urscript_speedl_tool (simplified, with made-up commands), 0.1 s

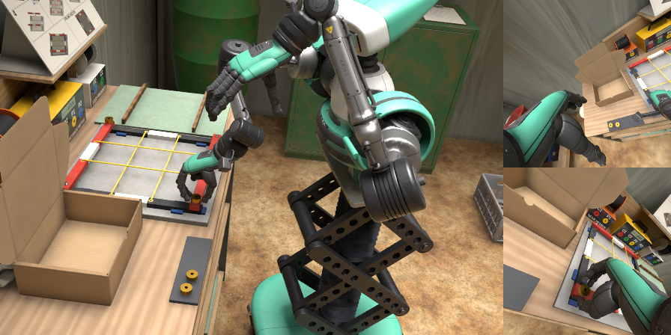R -64 781 1039, 0 100 1, -97 -1 25, 27, tips 15 26 124, 24 67 125, 6 69 125, -10 43 56, -22 42 51. L 27 434 845, 0 100 0, 98 0 18, 96, tips 15 12 123, 21 -106 124, 4 -106 125, -13 -107 122, -28 -104 102. Base. Camera 1701, 5 55 83, 100 -9 0

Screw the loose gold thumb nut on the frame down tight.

right: speedl(in_tool([-0.004, 0.000, -0.001, 0.02, 0.00, -2.01]), a=5)
right: rq_move(178)
right: set_thumb([0.002, -0.011, 0.000])
right: set_index([0.000, 0.000, 0.000])
right: set_middle([0.000, 0.000, 0.000])
right: set_ring([0.000, 0.007, 0.017])
right: set_little([0.000, -0.001, 0.016])
left: speedl(in_tool([0.000, 0.000, 0.000, 0.00, 0.00, 0.00]), a=5)
left: rq_move(0)
left: set_thumb([0.000, 0.000, 0.000])
left: set_index([0.000, 0.000, 0.000])
left: set_middle([0.000, 0.000, 0.000])
left: set_ring([0.000, 0.000, 0.000])
left: set_little([0.000, 0.000, 0.000])
set_base([0.000, 0.000, 0.00])
